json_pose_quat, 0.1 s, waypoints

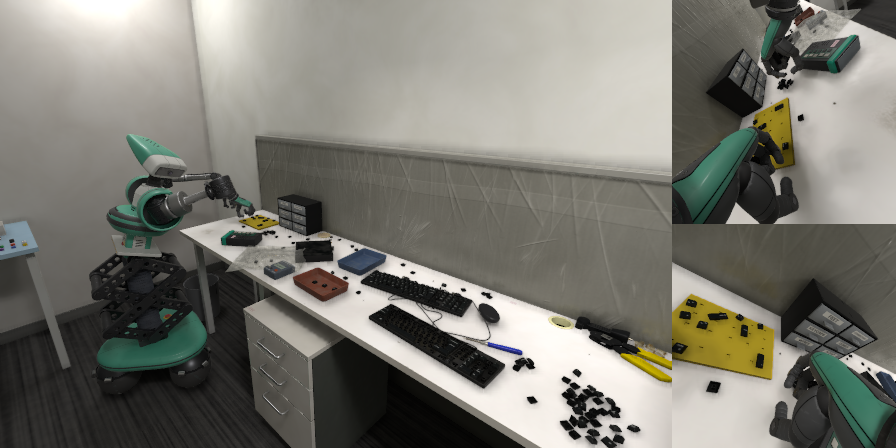R 555 -57 88, 1 1 -100, 97 -24 1, 10, tips 17 29 107, 18 65 108, 6 43 74, -10 40 66, -21 39 60. L 550 190 84, 0 -1 -100, -45 89 -1, 10, tips 18 -30 106, 18 -65 107, 6 -44 74, -10 -40 66, -21 -39 59. Base. Camera -149 -1907 702, 55 77 -33, 81 -59 -1
{"right": {"position": [0.555, -0.057, 0.088], "rotation": [0.001, 0.786, 0.618, 0.006], "gripper": 0.010, "thumb": [0.017, 0.029, 0.107], "index": [0.018, 0.065, 0.108], "middle": [0.006, 0.043, 0.074], "ring": [-0.010, 0.040, 0.066], "little": [-0.021, 0.039, 0.060]}, "left": {"position": [0.550, 0.190, 0.084], "rotation": [0.001, 0.230, -0.973, 0.004], "gripper": 0.010, "thumb": [0.018, -0.030, 0.106], "index": [0.018, -0.065, 0.107], "middle": [0.006, -0.044, 0.074], "ring": [-0.010, -0.040, 0.066], "little": [-0.021, -0.039, 0.059]}, "base": [0.000, 0.000, 0.000]}

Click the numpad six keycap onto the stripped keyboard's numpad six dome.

{"right": {"position": [0.553, -0.057, 0.089], "rotation": [0.001, 0.783, 0.622, 0.005], "index": [0.017, 0.064, 0.108]}, "left": {"position": [0.549, 0.189, 0.085], "rotation": [0.003, 0.226, -0.974, 0.004], "thumb": [0.017, -0.029, 0.106], "index": [0.017, -0.064, 0.108], "middle": [0.006, -0.044, 0.073], "ring": [-0.010, -0.040, 0.065]}, "base": [-0.001, 0.047, 0.008]}
